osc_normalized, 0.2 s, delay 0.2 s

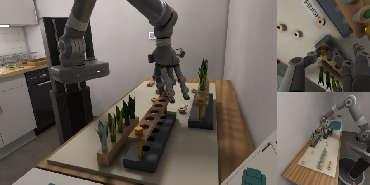R 623 132 142, 1 0 -100, 97 -24 1, 16, tips 0 -22 175, 30 100 175, 0 17 178, -30 95 176. Camera 1143 -422 380, -74 60 -30, 64 77 -5

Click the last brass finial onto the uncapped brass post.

[0.001, 0.000, -0.015, 0.000, 0.000, 0.000, 1.00, 0.000, 0.124, -0.086, 0.000, 0.010, -0.007, 0.000, -0.180, -0.153, 0.000, 0.017, -0.010]
